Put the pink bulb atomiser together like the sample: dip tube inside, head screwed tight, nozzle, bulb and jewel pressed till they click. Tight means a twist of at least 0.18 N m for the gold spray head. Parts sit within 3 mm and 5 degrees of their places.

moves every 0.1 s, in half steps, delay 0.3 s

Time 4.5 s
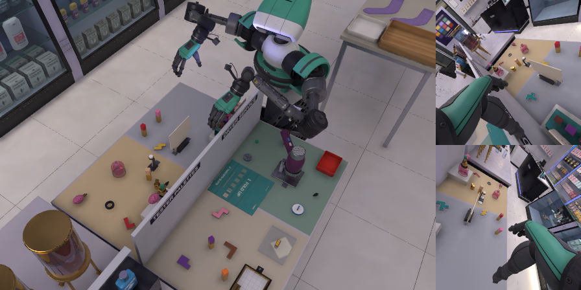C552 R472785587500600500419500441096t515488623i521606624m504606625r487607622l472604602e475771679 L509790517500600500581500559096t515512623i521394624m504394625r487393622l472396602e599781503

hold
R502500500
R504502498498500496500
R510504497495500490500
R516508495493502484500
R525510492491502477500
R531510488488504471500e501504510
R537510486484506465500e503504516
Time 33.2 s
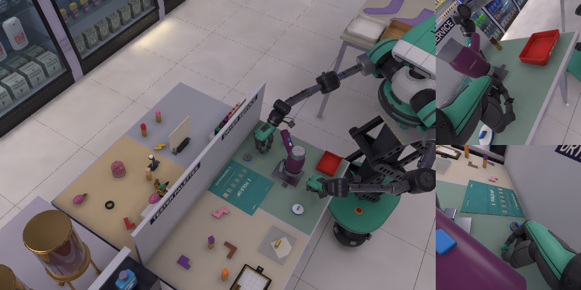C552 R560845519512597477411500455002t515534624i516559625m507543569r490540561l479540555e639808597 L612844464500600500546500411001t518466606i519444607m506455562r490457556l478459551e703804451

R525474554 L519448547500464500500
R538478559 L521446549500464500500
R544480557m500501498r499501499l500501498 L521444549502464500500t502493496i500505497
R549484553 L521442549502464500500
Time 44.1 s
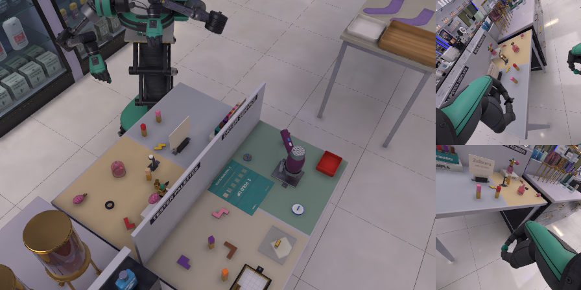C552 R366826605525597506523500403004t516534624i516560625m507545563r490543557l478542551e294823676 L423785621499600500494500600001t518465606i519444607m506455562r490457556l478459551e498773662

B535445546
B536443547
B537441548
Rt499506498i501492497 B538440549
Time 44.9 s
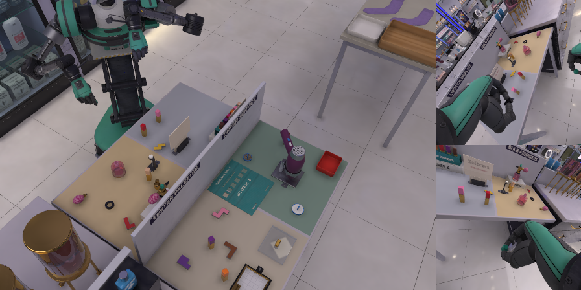C552 R358826564523597513549500413004t515533624i516559625m507545563r490543557l478542551e269823611 L408785594500600500467500594001t518465606i519444607m506455562r490457556l478459551e469773655

B540438551
Rt502508498i501493498 B539438551
B539438551
B538439550
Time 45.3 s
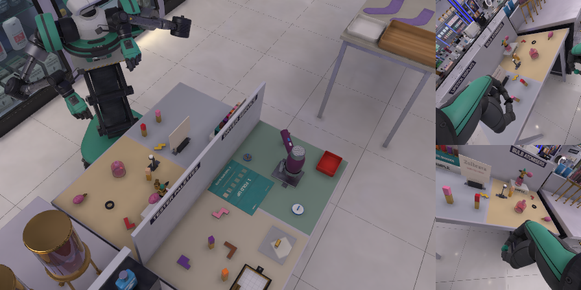C552 R359826543521597516561500420005t514533624i516559625m507545563r490543557l478542551e264823572 L404785580500600500454500589001t518465606i519444607m506455562r490457556l478459551e454773647

B538441548
B537443547
B535445546
B533446544
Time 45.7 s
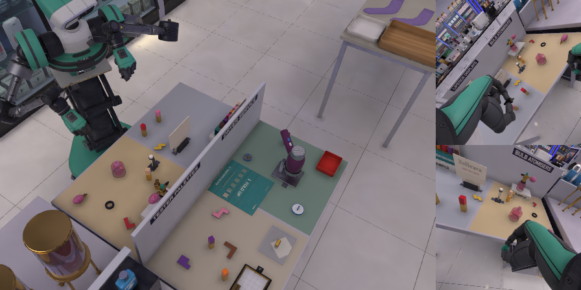C552 R363826520518597519572500431004t515533624i516559625m507545563r490543557l478542551e264823535 L401785564500600500441500581001t518465606i519444607m506455562r490457556l478459551e440773638

B532448542
B531451540
B529454538
B527457536
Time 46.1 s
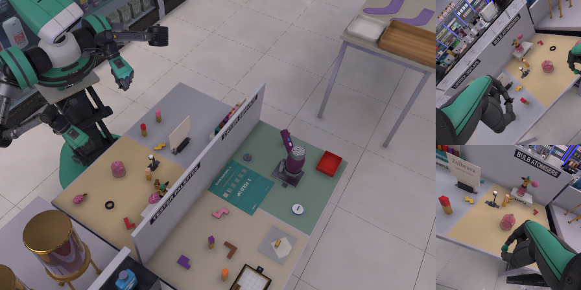C552 R371826498515597521582500443004t515533624i516559625m507545563r490543557l478542551e270823502 L402785547500600500429500571001t518465606i519444607m506455562r490457556l478459551e430773628

B525460533
B522464530
B519467526
B517471523
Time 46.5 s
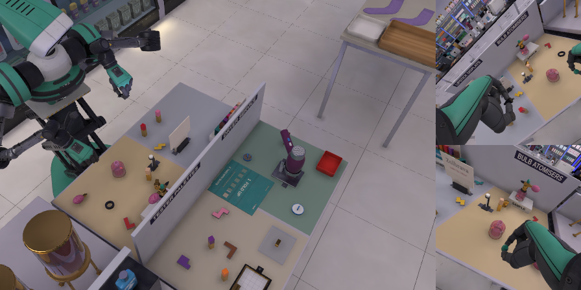C552 R377826484513597523587500451004t515533624i516559625m507545563r490543557l478542551e277823476 L404785536500600500422500563001t518465606i519444607m506455562r490457556l478459551e423773619

B515475521
B513479518
B510483514
B508487510
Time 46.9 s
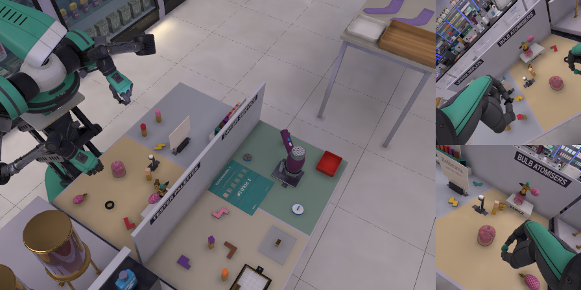C552 R383826474511597524591500458004t515533624i516559625m507545563r490543557l478542551e284823459 L405785528500600500418500557001t518465606i519444607m506455562r490457556l478459551e419773612

B505492506
B502496503
hold
hold
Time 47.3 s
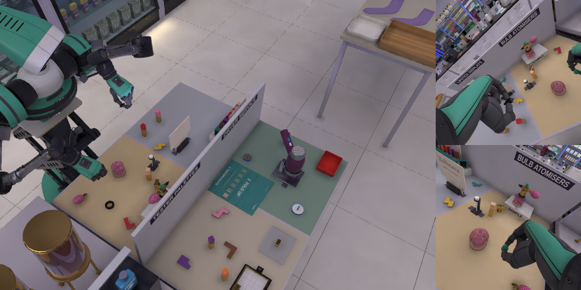C552 R387826469510597524592500462004t515533624i516559625m507545563r490543557l478542551e288823451 L407785524500600500416500554001t518465606i519444607m506455562r490457556l478459551e417773609

hold
hold
L498524496e499496514
L496552496e499500520
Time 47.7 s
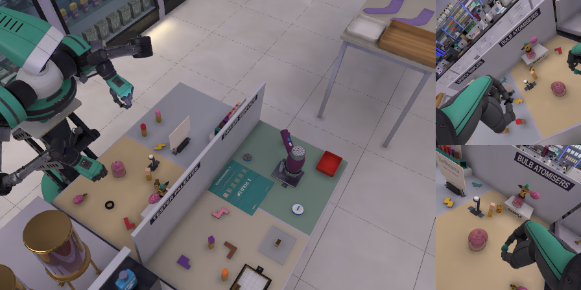C552 R387826469510597524592500462004t515533624i516559625m507545563r490543557l478542551e288823451 L407785524500600499415500553001t518465606i519444607m506455562r490457556l478459551e417773609

L496576498
L496592496
L496596494
L495598492
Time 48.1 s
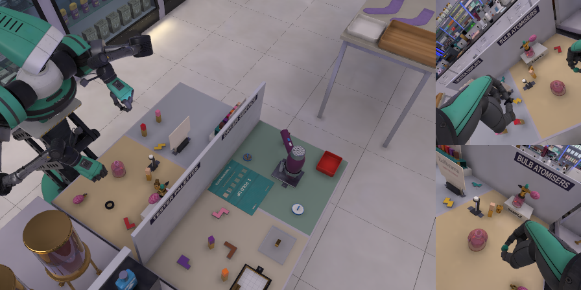C552 R387826469510597524592500462004t515533624i516559625m507545563r490543557l478542551e288823451 L406792523500600500415500553001t518465606i519444607m506455562r490457556l478459551e417775612

L492598493500502500500e498538504
L492598493e498536506
L494598494e496538500
L496598494t500494497i501506496e494550498
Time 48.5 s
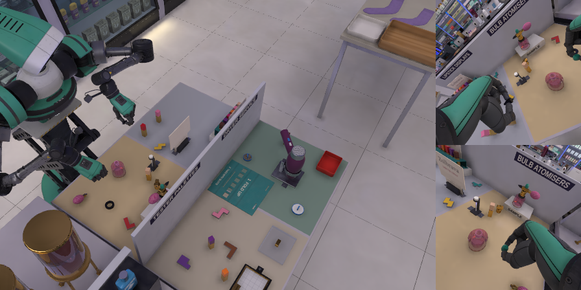C552 R387826469510597524592500462004t515533624i516559625m507545563r490543557l478542551e288823451 L405817522499600500416500554001t518465606i519444607m506455562r490457556l478459551e417784614

L496594496500500498500
L494590496
L496572498
L498550500
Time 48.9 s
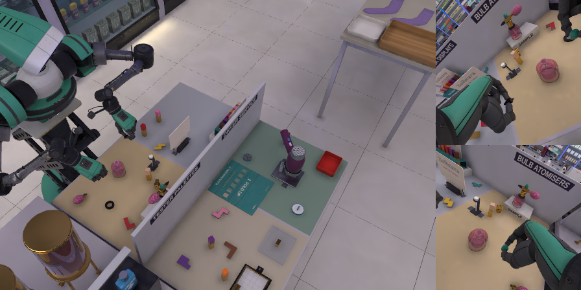C552 R387826469510597524592500462004t515533624i516559625m507545563r490543557l478542551e288823451 L404836520499600500416499554001t518465606i519444607m506455562r490457556l478459551e416794614

L500524500
L500508500
hold
hold
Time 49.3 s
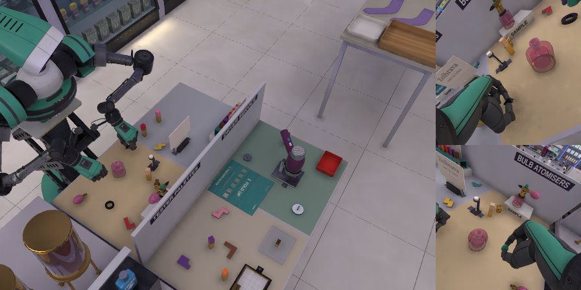C552 R387826469510597524592500462004t515533624i516559625m507545563r490543557l478542551e288823451 L404850520500600500416500554001t517465606i519444607m506455562r490457556l478459551e415800614

hold
hold
L500496500
hold
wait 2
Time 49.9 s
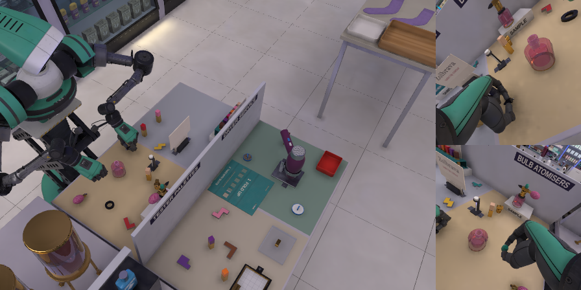C552 R387826469510597524592500462004t515533624i516559625m507545563r490543557l478542551e288823451 L404850520500600500416500554001t517465606i519444607m506455562r490457556l478459551e415800614

L500502500
Rt502507498i501493498 L500506500
L498510500
L498512502
L500512502
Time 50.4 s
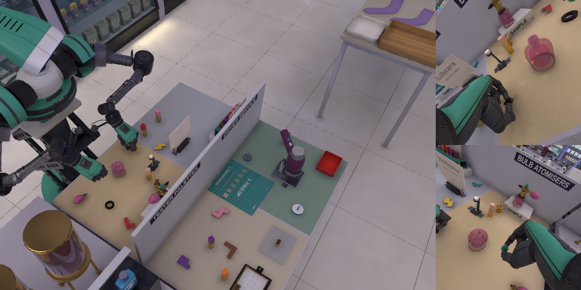C552 R387826469510597524592500462004t515533624i516559625m507545563r490543557l478542551e288823451 L404850520500600500416500554001t517465606i519444607m506455562r490457556l478459551e415800614

L500510500
L500510500
L500510500
L500498500
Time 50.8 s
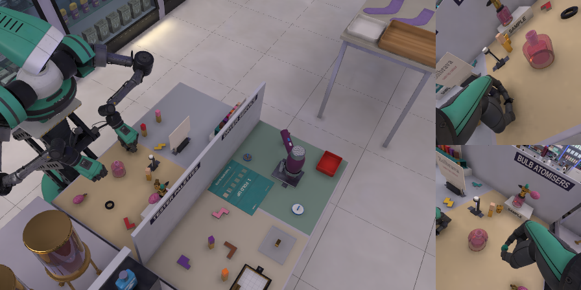C552 R387826469510597524592500462004t516533624i516559625m507545563r490543557l478542551e288823451 L404853520500600500416500554001t517465606i519444607m506455562r490457556l478459551e414801614

hold
L500500500
hold
hold
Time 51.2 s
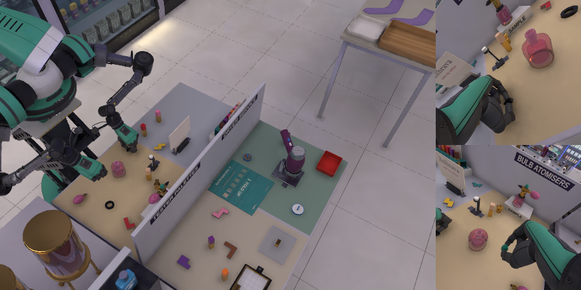C552 R387826469510597524592500462004t516533624i516559625m507545563r490543557l478542551e288823451 L404853520500600500416500554001t517465606i519444607m506455562r490457556l478459551e414801614

hold
R504502496500508500500 Lt501495498i501505498
R510504493500518500500 Lt500498499i500502499
R513504491500526500500 Lt500501500i500499500
R510504493500532500500 L500498502
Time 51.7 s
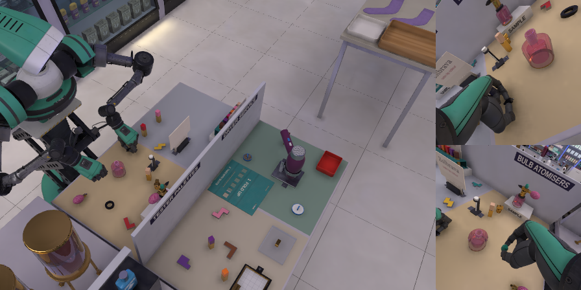C552 R387826469510597524592500460004t516533624i516559625m507545563r490543557l478542551e288823451 L404853520500600500416500554001t517465606i519443607m506455562r490457556l478459551e414801614

R504504494498536500500 L500484500500502500500t500502500i500499500
R498504500498538500500 L502468502500504500500t500503500i500498500
R490502505500538500500 L507458509500510500500t500504501i500497500
R484504507500538500500 L517456519500518500500t500503500i499497500m500500501
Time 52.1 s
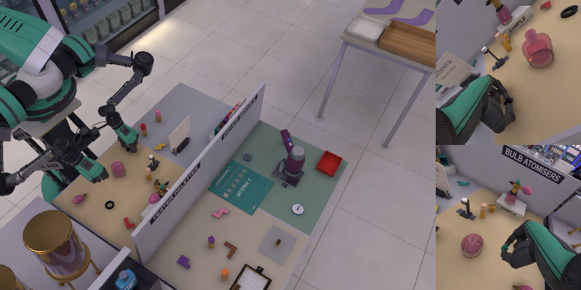C552 R390827467515597522582500443004t516533624i516559625m507545563r490543557l478542551e291824452 L404853520500600500416500554003t517467606i518442607m506455562r490457556l478459551e414801614

R479504511498536500500 L526454530500520500500t500501500i499497500m500501505r500502504l501502503
R475506516498536500500t500507499 L532454538500518502500m500501506r500501503l500502505
R469506518500538500500t500508498i502491497 L537454543500516500500t500499500m500500506r500502507
R465510520500538502500t500510497i502489496 L539456545500516500500m500500506
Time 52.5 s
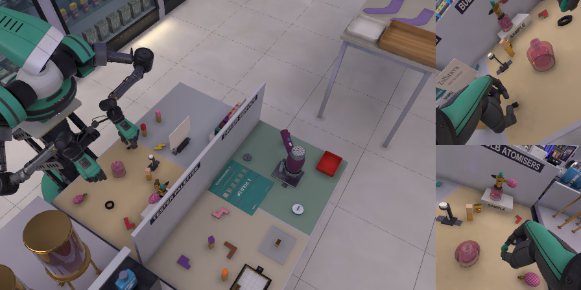C552 R387828467521596516562500422004t516533624i516559625m507545563r490543557l478542551e293826454 L406844523500600500422500562009t517471606i518439607m506455563r490457556l478459551e414796622

R462512524500536502500t501512496i502487496m500500499r500500499e506492496 L539458545500514500500m500501505r500501505l501500502
R462516528500534500500t501514496i502486495e499430450 L539460545500514500500m500501504r500500502
R458522527500536500500t501515495i502485494e501376424 L541460547500514500500m500500502r500500502l500500502
R452530523500538502500t502516495i503484494e512362435 L541462547500512502500l500500502
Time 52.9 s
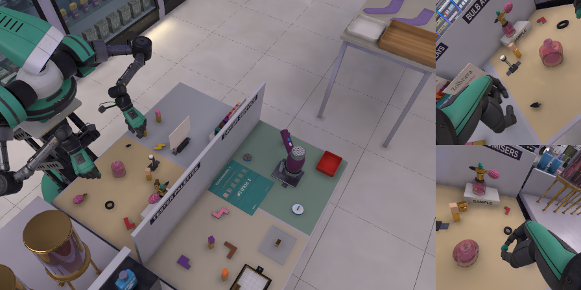C552 R381830472525596510538500407004t515533624i516559625m507545563r490543557l478542551e294828455 L414834532500600500430500571008t517470606i518437607m506456571r490460564l478461556e410790637

R450532525502538502500l500500499e525372458 L543464547500512502500
R452538523502536502500e533400478 L543468549500514500500
R467540514502526504500e526450494 L545470551500514500500
R483540509502514504500e514494501 L543474549502514500500
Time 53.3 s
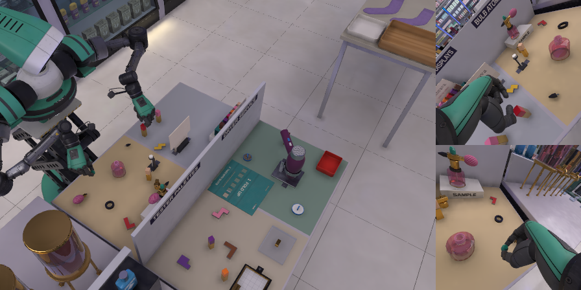C552 R372835477527596502511499401003t515534624i516559625m507545562r490543556l478542551e297801442 L423826542500600500437500578008t517470606i518437607m506456574r490460566l478461559e404785648

R494526506t502513496i501486495 L541480547502516500500
Rt501508498i500491497 L537486543500516500500
Rt501506498i500493498 L530492534500512500500
Rm500500501l501500501 L519498523500508500500
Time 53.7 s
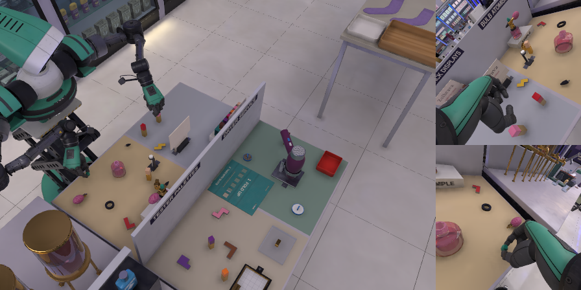C552 R365844480526596498495500400003t515534624i517559625m507545562r490543556l478542550e301796442 L434819554500600500448500585008t517470606i518437607m506456574r490460566l479461559e398783656

Rt501507498r500500501 L509500511
L502500502500502500500
hold
hold
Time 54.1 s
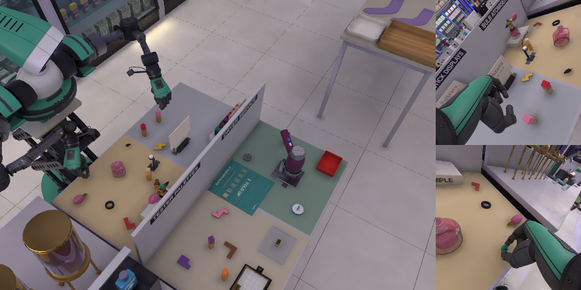C552 R365844481526597498495500400004t516533624i516559625m507545563r490543556l478542551e301796442 L439818559500600500454500589008t517470606i518437607m506456574r490460566l479461559e395782658

hold
hold
L500502500
hold
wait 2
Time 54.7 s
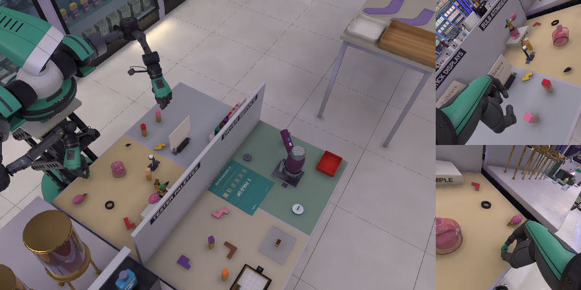C552 R365844481526597499495500400004t516533624i516559625m507545563r490543557l478542551e301796442 L439819559500600500454500589008t517470606i518437607m506456574r490460566l479461559e395782658

R498502500
R498506500
R500510500
R500512500
R500510500
R500510500
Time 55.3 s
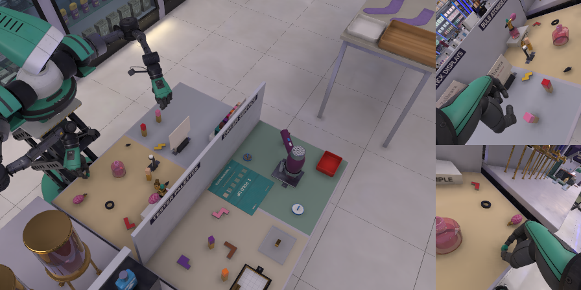C552 R365846481526597499495500400004t516533624i516559625m507545563r490543557l478542551e301797442 L439819559500600500454500589008t517470606i518437607m506456574r490460566l479461559e395782658

R500510500
R500508500
R500500500t501508498i501492497
Rt500509498i501491497
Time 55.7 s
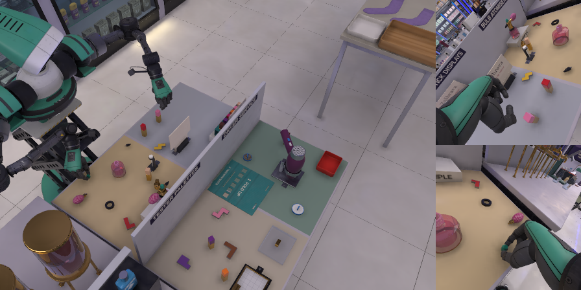C552 R365848480526597499495500400004t516533624i516559625m507545563r490543557l478542551e300798442 L439819559500600500454500589008t517470606i518437607m506456574r490460566l479461559e395782658

Rr499500499
Rt501509497
Rm500500499
hold
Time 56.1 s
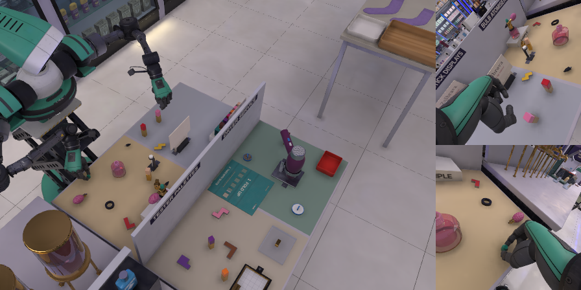C552 R365848480526597499495500400004t515533624i516559625m507545563r490543557l478542551e300798442 L439819559500600500454500589008t517470606i518437607m506456574r490460566l479461559e395783658

Rt501507498i501493498 Lt500503500i500497500
Rt500503499i500497499m500500501 Lt499508500i499492500
Rt500499500i500501500m500500501 Lt499512502i498487501
Rt500499500i500501500 Lt498510501
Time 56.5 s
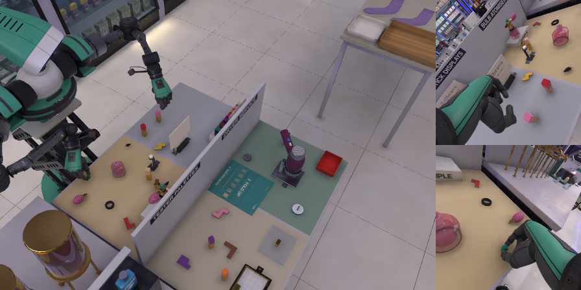C552 R365848480526597499495500400004t516533624i516559625m507545562r489543556l478541551e300798442 L439819559500600500454500589009t517470606i518436607m506456574r490460566l479461559e395783658

Rt500498500i500502500 Li499495500
Rt500498500i500502500 Lt500502499
Rt500497500i499503500
Rt500497500
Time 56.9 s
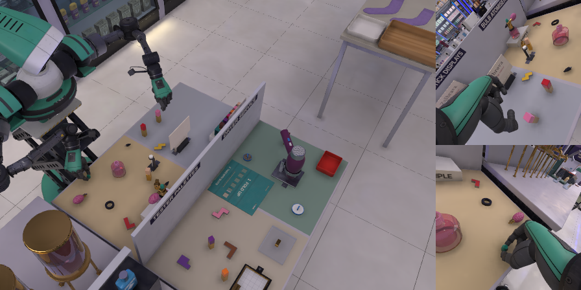C552 R365848480526597499495500400006t515532624i516560625m507545563r489543556l478541551e300798442 L439819559500600500454500589027t516482607i516424608m506456574r490460566l479461559e395782658

Rt500497500
Rt500497501
R500496500 L498500498
R502482496500496500500 L493502482500504500500
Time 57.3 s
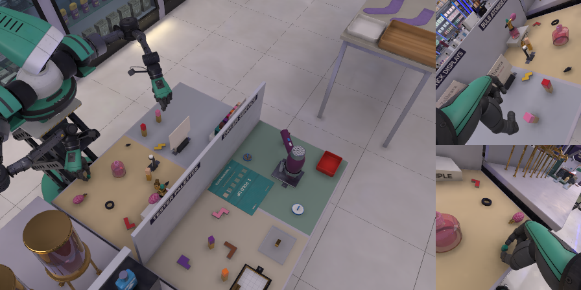C552 R365848480526597499495500400011t515529624i515563625m507545563r489543556l478541551e300798442 L439819559500600500454500589028t516483606i516424608m506456574r490460566l479461559e395782658

R509466493500490500500t500501500i500501500m500500502r500499502l500499502 L485506459500508500500
R519466485500480504500m500497504r500499504l500499504 L474508434500510500500
R528476476500470506500i500501500m499499504l500499503 L467508416500512500500
R528480468500464506500i500501500m499498505r500499506l501498503 L466506406500514500500
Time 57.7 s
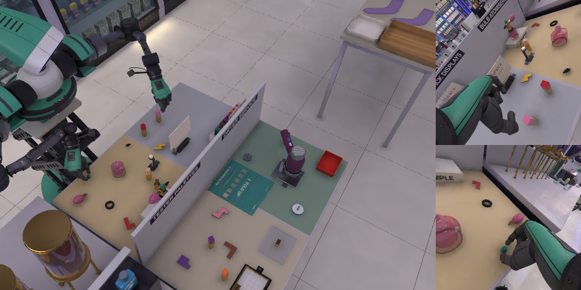C552 R367843480525597500500500400012t515527625i515564625m507545564r490542557l478541552e299796442 L436820553499600500457500590028t516483606i516424608m506456574r490460566l479461559e398783655

R526482466500462506500m499500507l501498503 L464502401500514500500
R522480463500464504500r500499505l501499503 L462500401500512500500e543506419
R518478463500464504500r500500502 L462498403498512498500e538500414
R516478463498462504500r500500502l501500502 L462498403498512498500
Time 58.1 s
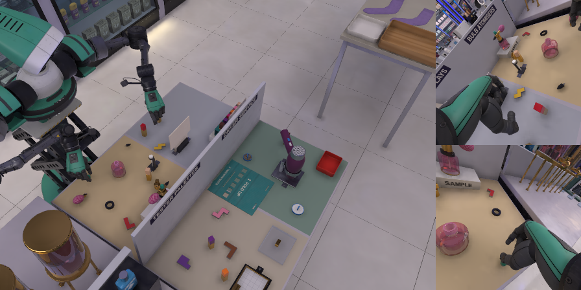C552 R373839473519598505527500404011t515528625i515566625m506543572r490541564l478538557e292791440 L429821533499600500467499594028t516483606i516424608m506456574r490460566l479461559e408787641

R514478463498462506500 L464500403498512500500
R511476461498464506500 L464500403498512500500
R506478462498464504500e458480503 L464502405500512500500
R504478462496464504500l500501500 L464506405500510500500
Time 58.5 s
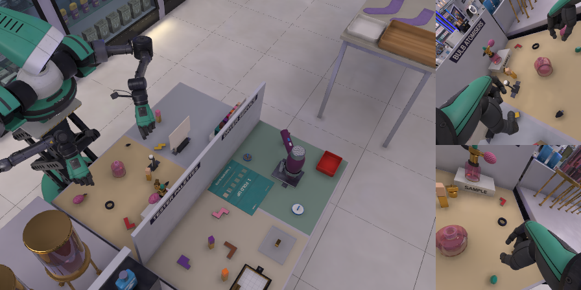C552 R376834465513599508553500415012t515528625i515566625m506543574r490541566l479538559e283787439 L421821511499600500476500597028t516483606i516424608m506456574r490460566l479461559e416787621

R500476462496464504500 L462508405498510500500
R496478466496462504500 L462516405498512500500
R494478468496462504500 L466520406498512498500e488502411
R492478469496464502500 L466526408498512498500e481500415
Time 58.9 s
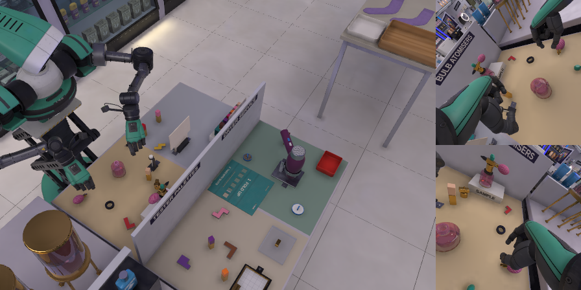C552 R377829456508599508574500432011t515528625i515566625m506543574r490541566l479539559e274784440 L412822490499600501484499599028t516483606i516424608m506456574r490460566l479461559e417788600

R490476471496464502500 L466530410498512500500
R486476475496462502500 L468536412498512500500
R481480479494462504500 L470546414498512500500
R477480482494464502500 L471556418498510500500
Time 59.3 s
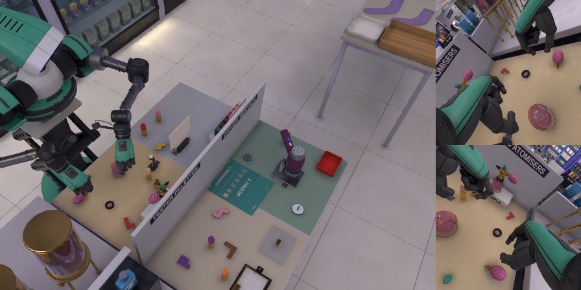C552 R375825450504600507588500452011t515528625i515566625m506543574r490541566l479539559e267783441 L406827472499600501492499600028t516483606i516424608m506456574r490460566l479461559e413789580

R475482486496464502500 L473562426498510500500
R475484490496466502500 L478558440498510498500e454516443
R476486494496470500500 L483548455498508498500e463502455
R482490499496480500500 L490536469e472500470
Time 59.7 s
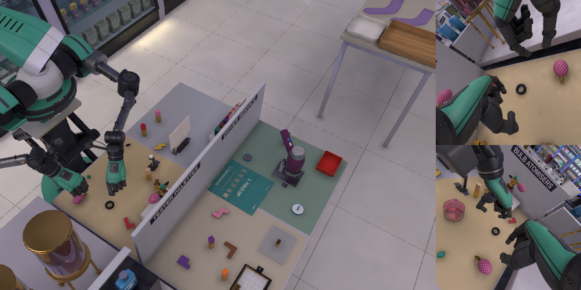C552 R369820446501600503598500482011t515528625i515566625m506543574r490541566l479539559e262782443 L398841453499600501502499600028t516483606i516424608m506456574r490460566l479461559e402794562

R488494501498488502500 L497524482498502500500e481506483
L499512492e492504493
R500500500500498500500 Le500502500
hold
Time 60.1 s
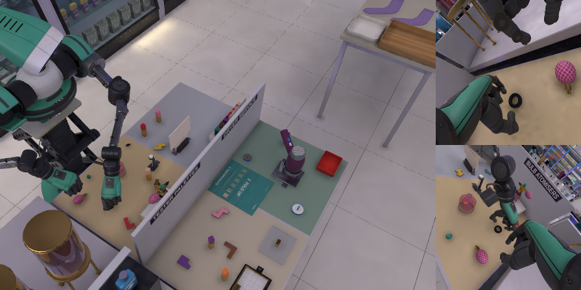C552 R366818445500600500600500495011t515528625i515566625m506543574r490541566l479539559e258781444 L396847447500600500505500600028t516483606i516424608m506456574r490460566l479461559e395795555

hold
hold
hold
R500498502 L500502500
L498506500
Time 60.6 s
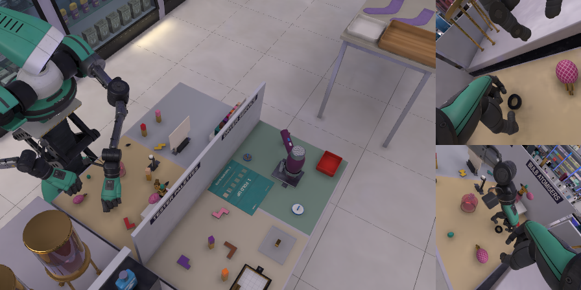C552 R366818445500600500600500496011t515528625i515566625m506543574r490541566l479539559e258782444 L396848446500600500505500600028t516483606i516424608m506456574r490460566l479461559e395795554

L496508500
L496510500
L496510498
R500500500 L494508498
